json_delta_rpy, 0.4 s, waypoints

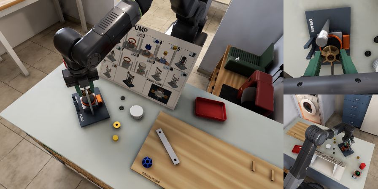R 698 -192 112, 0 0 -100, -80 59 0, 37. Base. Camera 962 153 646, -55 -22 -80, -48 88 9

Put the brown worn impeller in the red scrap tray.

{"arm": {"position": {"x": -11.1, "y": 21.3, "z": 57.2}, "grip": 0.26}}
